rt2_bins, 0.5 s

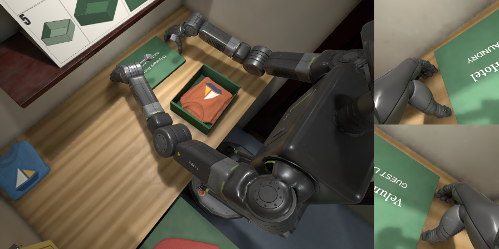R 670 -217 17, 0 5 -100, 99 -12 0, 83, tips 15 -2 124, 21 96 125, 4 96 125, -12 97 121, -27 97 106. L 690 85 16, 0 -5 -100, -100 0 0, 84, tips 15 3 125, 21 -96 126, 4 -96 126, -13 -96 122, -27 -97 106. Base. Camera 179 350 857, 18 -31 -93, -77 -63 6

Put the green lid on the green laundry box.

0 128 131 126 127 127 128 34 128 128 128 128 128 128 128 128 128 128 128 128 128 128 128 127 124 128 130 129 128 33 128 128 128 128 128 128 128 128 127 128 128 128 128 128 128 128 128 128
